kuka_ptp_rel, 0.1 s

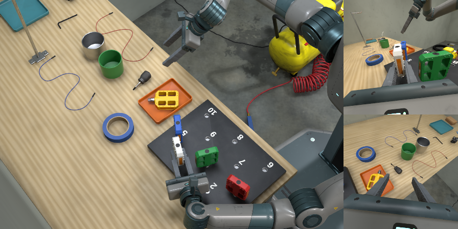R joints -15 77 31 136 55 -96 -113, 473 -568 142, 51 -35 -79, -57 -82 -1, 82. L joints 57 -9 -32 47 -85 84 -77, 650 -235 74, -34 -90 -26, -93 36 0, 25. Torso joints 601. Camera 1017 392 1501, -26 -46 -85, -84 55 -4

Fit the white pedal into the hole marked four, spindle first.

L: PTP_REL {A1 -0.12, A2 -0.05, A3 -0.06, A4 -0.11, A5 -0.03, A6 -0.08, A7 -0.19}
L: GRIP(9.8)
